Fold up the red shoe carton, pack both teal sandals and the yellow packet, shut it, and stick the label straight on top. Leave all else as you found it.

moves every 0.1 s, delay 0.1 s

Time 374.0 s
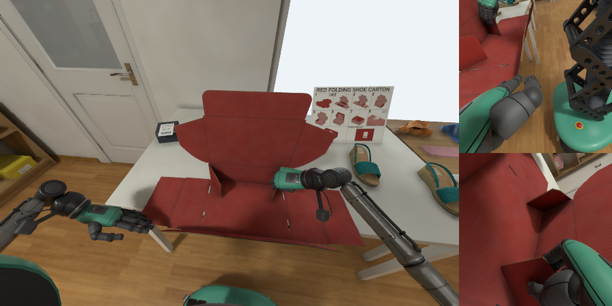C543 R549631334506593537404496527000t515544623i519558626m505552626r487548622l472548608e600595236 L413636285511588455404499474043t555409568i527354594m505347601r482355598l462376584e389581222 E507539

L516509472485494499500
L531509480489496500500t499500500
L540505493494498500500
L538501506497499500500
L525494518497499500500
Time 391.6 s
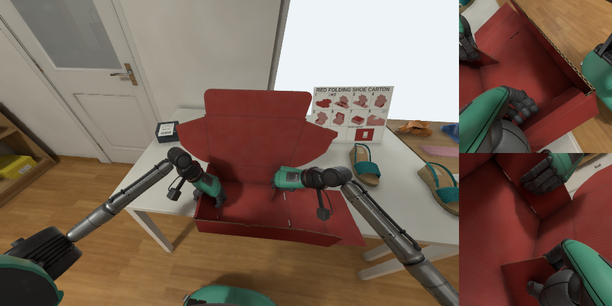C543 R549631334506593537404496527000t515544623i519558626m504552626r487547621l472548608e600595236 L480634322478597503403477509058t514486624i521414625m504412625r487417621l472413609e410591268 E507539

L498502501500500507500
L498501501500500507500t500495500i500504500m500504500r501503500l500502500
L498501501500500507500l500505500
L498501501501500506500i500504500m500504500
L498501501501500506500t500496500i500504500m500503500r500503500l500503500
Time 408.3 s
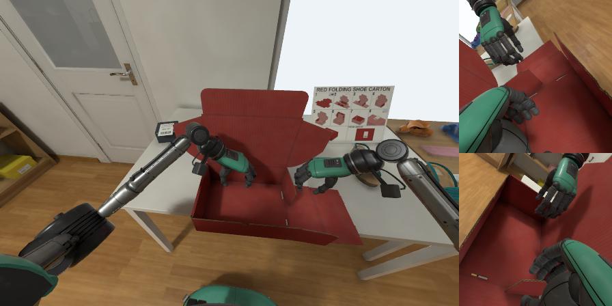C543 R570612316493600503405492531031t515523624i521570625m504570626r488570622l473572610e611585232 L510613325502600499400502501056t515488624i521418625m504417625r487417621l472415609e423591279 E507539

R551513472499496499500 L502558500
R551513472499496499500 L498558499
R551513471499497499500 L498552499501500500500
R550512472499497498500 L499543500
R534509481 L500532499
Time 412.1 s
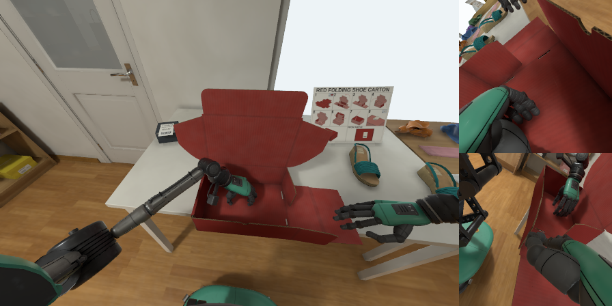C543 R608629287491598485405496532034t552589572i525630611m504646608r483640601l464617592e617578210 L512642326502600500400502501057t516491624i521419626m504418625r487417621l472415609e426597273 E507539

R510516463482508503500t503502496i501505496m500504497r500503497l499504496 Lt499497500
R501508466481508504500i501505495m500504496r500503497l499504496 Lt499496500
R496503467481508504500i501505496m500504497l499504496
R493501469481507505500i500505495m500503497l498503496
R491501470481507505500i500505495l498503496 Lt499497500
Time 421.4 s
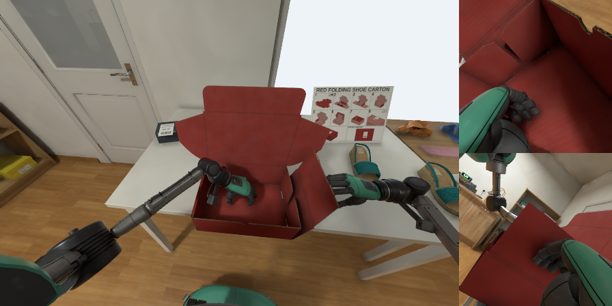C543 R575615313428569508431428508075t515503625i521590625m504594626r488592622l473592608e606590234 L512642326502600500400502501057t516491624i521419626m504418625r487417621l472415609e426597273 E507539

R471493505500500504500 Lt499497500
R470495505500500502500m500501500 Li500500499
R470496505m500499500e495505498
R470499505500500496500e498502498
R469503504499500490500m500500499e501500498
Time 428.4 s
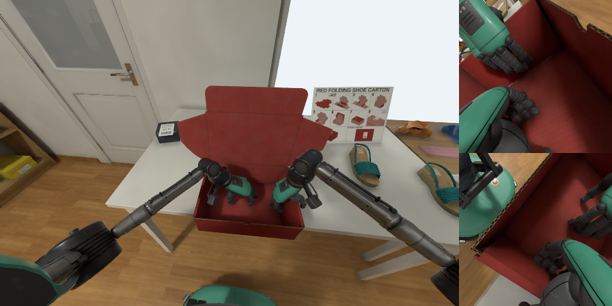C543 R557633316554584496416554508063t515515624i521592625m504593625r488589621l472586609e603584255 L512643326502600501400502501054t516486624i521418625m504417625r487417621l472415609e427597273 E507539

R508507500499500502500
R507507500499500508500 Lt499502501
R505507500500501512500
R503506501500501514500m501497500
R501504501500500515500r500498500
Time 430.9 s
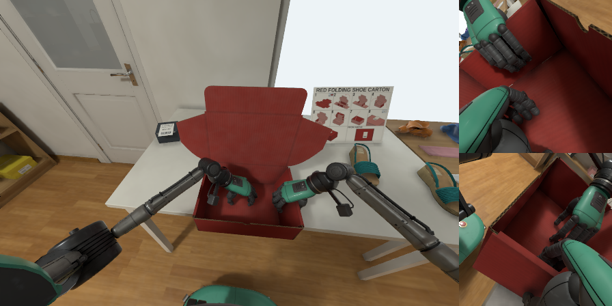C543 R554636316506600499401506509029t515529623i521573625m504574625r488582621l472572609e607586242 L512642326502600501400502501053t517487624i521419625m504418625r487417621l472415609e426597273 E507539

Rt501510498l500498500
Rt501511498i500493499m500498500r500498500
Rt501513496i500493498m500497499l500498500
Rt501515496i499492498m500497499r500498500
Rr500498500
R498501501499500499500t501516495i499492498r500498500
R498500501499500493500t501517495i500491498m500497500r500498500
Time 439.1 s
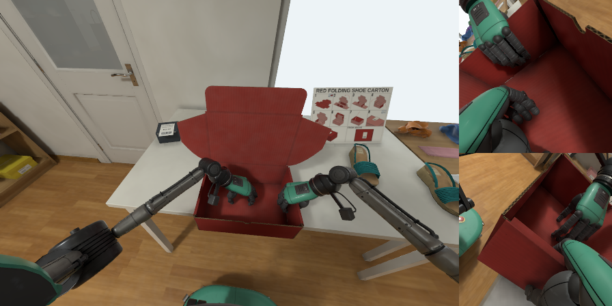C543 R557639317506600504401506509006t516539623i521560625m504560625r487561621l472559609e609586241 L513642327502600501400502501055t514488625i521418625m504418625r487417621l472415609e427597274 E507539

R500523500t500504499i500498500m500497499r500499500 Lt508510500
R499523500t500504499 Lt508510500
Rt499504499i500499500
Rt499504499 Lt509510500
Rm500499500
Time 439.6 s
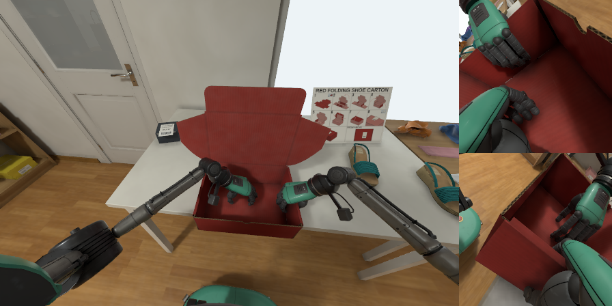C543 R556639318506600505401506510008t516536624i521559625m504559625r487560621l473558609e608586241 L512642327502600501400502501056t514489624i521418625m504418625r487417621l472415609e426597274 E507539

hold
hold
R502523498494500500500t499506498
R502524498494500501500t500507498 Lt509510500
R503525498
R504527497493500501500
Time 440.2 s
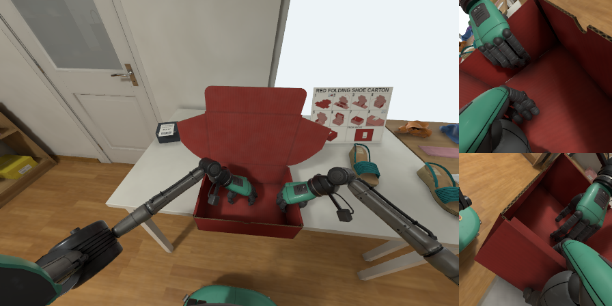C543 R556639318506600506401505510009t517535624i521559625m504558625r487560621l472558609e608587240 L513642327502600501400502501055t515488624i521418625m504418625r487417621l472415609e427597274 E507539

R504528497493500502500
R501502504499500500500 L501502504499500500500
Rt499508498 Lt510511500
Rt499508498i500499499m500498499 Lt505507500
Lt495495500m499499500
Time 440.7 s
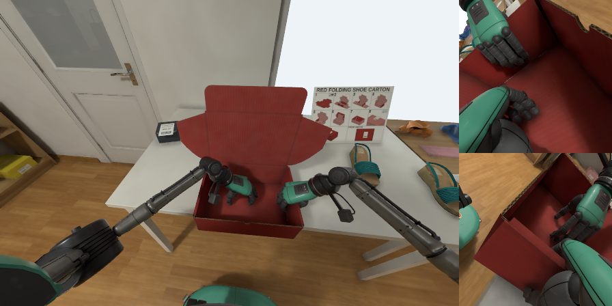C543 R556638317506600507401506510008t517535624i521559625m504558625r487560621l473558609e608586239 L513642326501600501400501502064t523497624i521418625m505419625r487417621l472415609e426596273 E507539

Lt494492500m499498500
Rt500509497i500498500m500497499r500499500 Lt493491500
R501503500498500505500t502519493i500493498m500494498r500498499 L500503500500500500500t494491500
R502502499497499510500t503530486i499487495m501492496r501497499l500499500 L500504500t494492500
R502502498495499513500t504533484i499487495m501491496r501497499 L500505500t494492499
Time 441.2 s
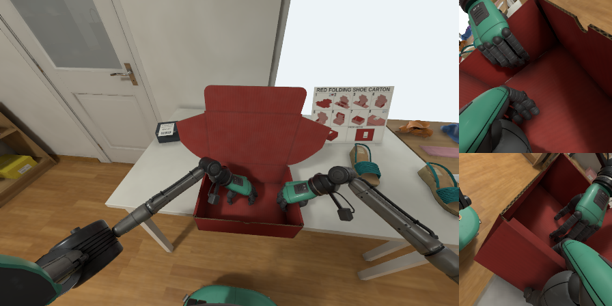C543 R556638317503600506400503509006t516535624i521557624m504557625r487558621l473558609e608586239 L513642326501600501400501501060t517492624i521418625m504417625r487417621l472415609e427597273 E507539

R503502498495499513500t504534483i499487495 L500506501t495492499m500501500
R503505499496500511500i500489495l500499500 L501507501
R502510499t506536482i500490496m500495498r500499500 Lt497494500i500501500
R502514499497501506500l500499500 Lt498494500
R503517499t505536482i499489495m500494497l500499500 Lt499494500m501501500
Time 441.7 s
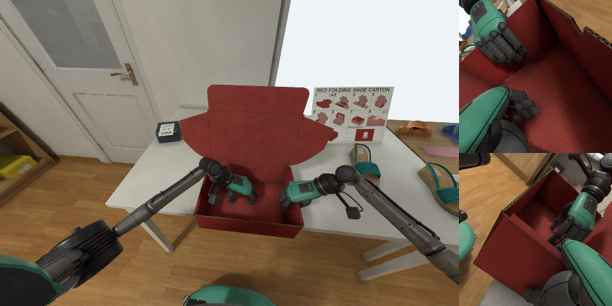C543 R556638317493600503401492507005t515534625i521554623m504554624r488555620l472556609e608587240 L513643327502600501400502501056t513488624i521417625m504418625r487417621l472415609e427597273 E507539

R503520499497501506500r500499500
R503524499l501499500 Lt501495500i501502500
Rt504536483r500499500
R504524498r500499500 Lt502496501
Lt503496501
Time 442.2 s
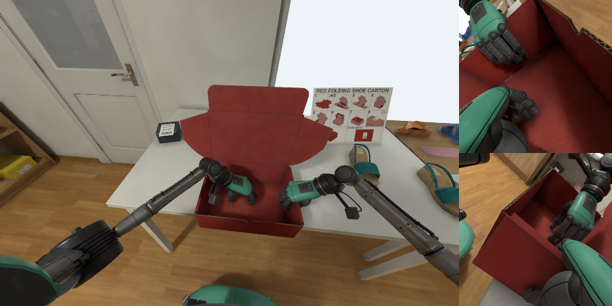C543 R557638318492600503401492508005t515533625i520553623m504553624r488554620l472554609e608587240 L513643328501600502400501501054t512487624i522419625m505418625r487417621l472415609e428597274 E507539

Rr500499500 Li500502501m499499500
Rr500498500 L501507501t504497500i499500500
Rt503531486i500492496m500497498r500499500l501501500
R503525498496501504500t502525490i500495498m500498499 Lt505497500i500499500
R503525499496501503500t502521493i501498499m500499500 Li500499500
R502525499496500502500t501518494i501499500m500499500 Lt506498501
R501526498496500501500t501516495i500499500m500500499r499500500
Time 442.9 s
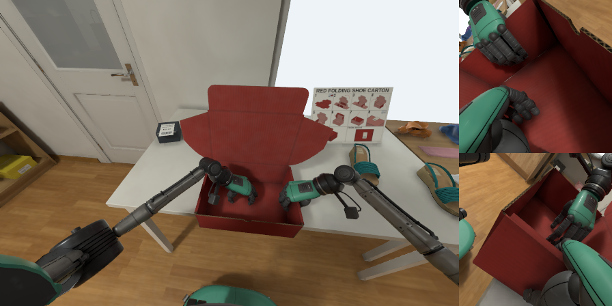C543 R556638318494600503400494508006t515533625i521554623m504554624r488554621l472555609e608587241 L513642328502600502400501501055t513488624i521419625m504417625r487417621l472415609e427597274 E507539

R501526498495500500500t501515496i499500500m500500499 Lt507498501
R501526498495501499500t501513496m500501500
Lt507498500
R501502503499500500500i501500500 L501502503499500500500t508498500
Rm500499500
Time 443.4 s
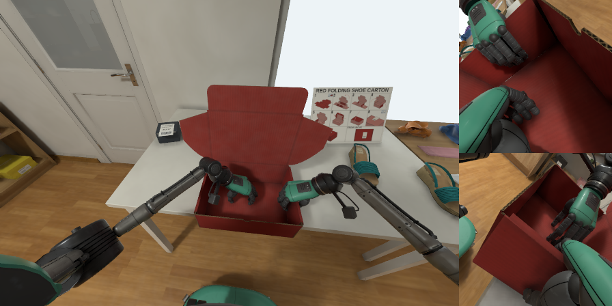C543 R556638318497600504400497508007t516534624i520556624m504556624r487555621l472555609e608587240 L513642328501600502400501502055t515488625i521418625m504417625r487417621l472415609e427596274 E507539

R500503504t500511497r501499500
hold
Lt500499500
R500505501 L500503500t499499500
R500509501497501500500t500510497r500498499 L500504501500500500500
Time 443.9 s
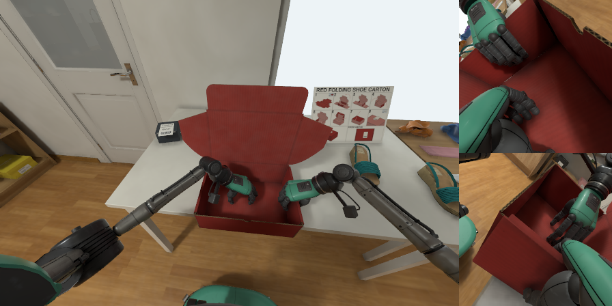C543 R556638318497600503400497508007t516534625i521557624m504556624r488556622l473556609e608587240 L513642327501600502400501502055t519488625i521418625m504417625r487417621l472415609e427596273 E507539

R499513500495502498500 L500506500t498500500
R499518500495502497500m500499500 Lt497500500
R499521500496501496500r500499500 Lt497500500
R499522500496500496500 Lt497500500
R499521499495500496500 Lt497500500
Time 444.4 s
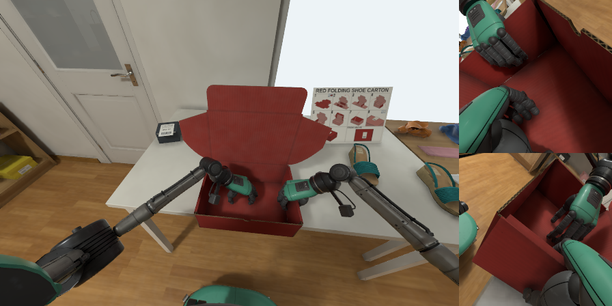C543 R556639320502600504401501510007t517534624i521556624m504556625r487556622l473556609e607587242 L513643328501600502400501501056t517488625i521418625m504417625r487417621l472415609e427597275 E507539

R499521499494500496500
R499521499494500496500 Lt496500499
R499521498494500496500
Lt496500500
R500520498493499498500
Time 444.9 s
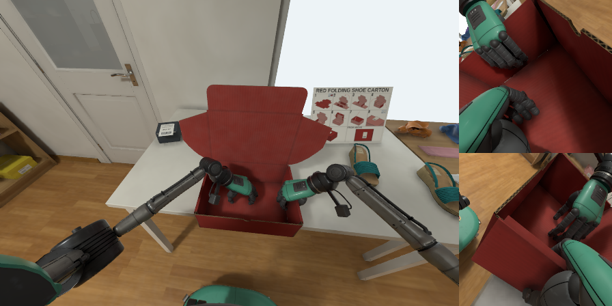C543 R556639320507600504401506511007t517534625i521556624m504556625r487556622l472555609e607587243 L513643328502600502400502501056t515488624i521418625m504417625r487417621l472415609e427597274 E507539

hold
hold
R500520498494500499500t499514496i500498499r500498499
R501522498t501524491i499493497m500496498r500497499
R501523498493500498500t503535484i499487495m500493497r501496498l501499500
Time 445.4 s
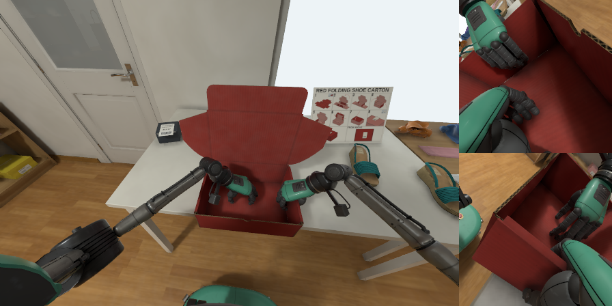C543 R556639320509600504401508510006t517534624i521555624m504556625r487555621l472555609e607587243 L513643328501600502400501501055t515488624i521418625m504417625r487417621l472415609e427597274 E507539

R501523497t503535483m501493496 Lt498501500i501500500
R501523498493501499500i499488495
Li501500501
R501523497m500493497
Rr500497499l501501500
Lt499501500
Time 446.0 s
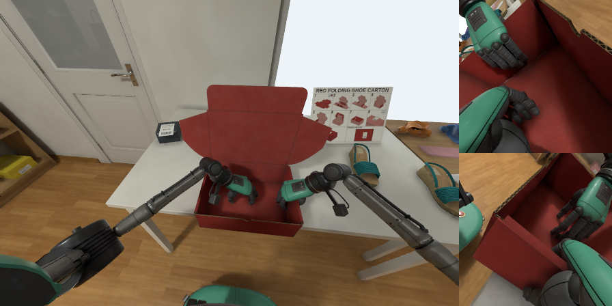C543 R556639320510599504401510510005t517535624i520555624m505555624r488555621l472555609e607587244 L513642328502600502400502501056t514488624i521418626m504417625r487417621l472415609e427597274 E507539

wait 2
Rt501518494i500494498m500496499r500498499
R500523498t500499500i500499500m500499500r501500500l500499500
Rt500501500r500499500 Li500499499
Ri500499500 Lt500502500
hold
R502522497493501499500t498507499i501503501m500501501r500499500l502501500 Lt500502501i500499500
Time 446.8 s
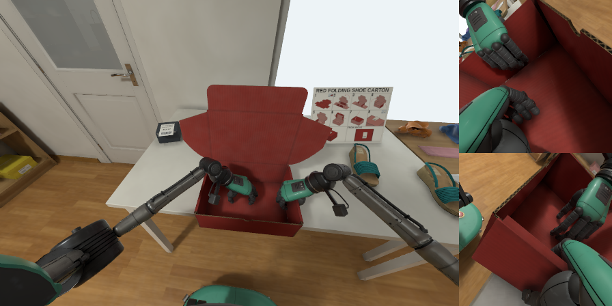C543 R556640320510599504401509510008t517532625i520555624m504555624r488555621l471554609e607587244 L513643328501600502400501501056t514488624i521418625m504417625r487417621l472415609e427597274 E507539

Rt499511497i501500500m500499500r500498500
Ri501500500m500499500r500499500
Rt499509498m500499500 Lt500502500
Rt499507498i500501500 Li500501500
Lt501503500
R501523497t499504499m500500499
Rt500501500i500499500m500500499r500500501l500499500
R500523497t500499500i500501500m500501500r500501500l500501500
Rt500499500m500502501r500502500l500502500
Rt500498499i500503500m500503500r500503499l501504500 Li499501500
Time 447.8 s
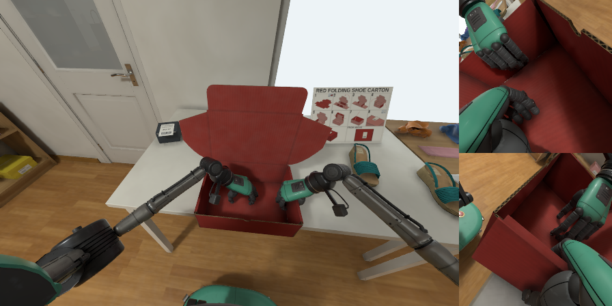C543 R556640320510599505401509510011t517531625i521557624m504557625r487556622l471555609e607587244 L513642328501600502400501501056t514489625i521417625m504417625r487417621l472415609e427597274 E507539

R501523497t500498499i500503500m500504500r500504500l501504500
Rt499495499i500506500m500507500r500509500l501509500
Rt499496500i500505501r500508500l501508500 Lt502502500i500501501
Rt499498500i500504501m500504500l501508500
Rt499500500m500502500l502504500
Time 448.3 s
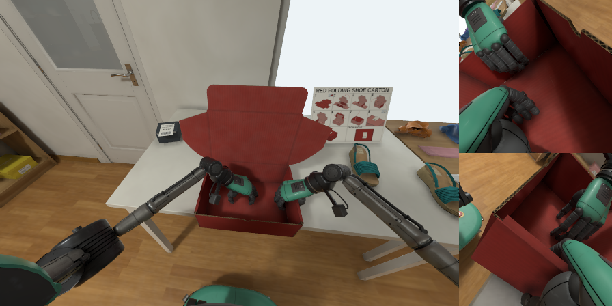C543 R556640320510599505401509510024t516526624i521564625m504564625r487565622l470565609e607587243 L513642328501600502400501502056t515489625i521418626m504417625r487417621l472415609e427597274 E507539

Rt499501500i500501500
R502521497t499502500i500497500m500497500r500497500l502497500
R502515496t500501500i500495500m500495500r500495500l501495500 L500508503
R501508495493501500500t500501500r500495500 L500510503499500500500i500500499
R500501496i500495500m500495500r500495500l501495500 L501512502498500499500
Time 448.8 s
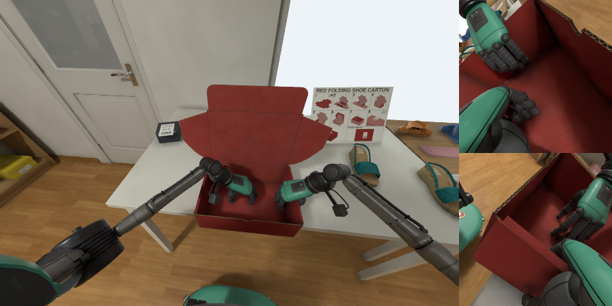C543 R556639319510599503401509509020t515526624i521561625m504561625r487562622l471562609e607587243 L513642328502600502400502502057t516490624i521419626m504417625r487417621l472415609e428597274 E507539

R500496496i500495500m500495500r500495500l502495500 L500513501
R500495498496501499500i500495500m500495500r500495500l502495500 L499513500t498498500
R500496500498501498500i500495500m500495500r500494500l501495500 L498513499t497496500
R500497501i500496500m500495500r500494500l500495500
R500498501499500497500t501508499i500496499m500498499r500495500l500496500 Lt496494501i500499501m501500501
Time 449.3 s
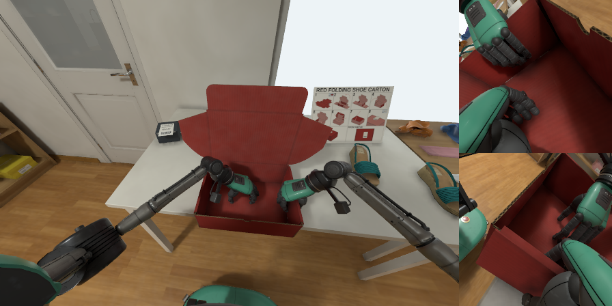C543 R556637317511599499401511510014t515527624i521555626m504555626r487555623l472555609e607586243 L514642328502600501400502501060t518493624i521418625m503417625r487417621l472415609e428596274 E507539

R500498501499500493500t502521494i499490495m500495497r501496498
R500498502498500488500t503532487i499483491m501492494r501493497 Lt495493501
R499497502498500486500t503529487i498480490m501489494r502491496l501498499 Lt495492500
R498497502498501484500t503525489 Lt494491499
R499498501498501484500t502523490m500487494r502489495 Lt494490499i500497500
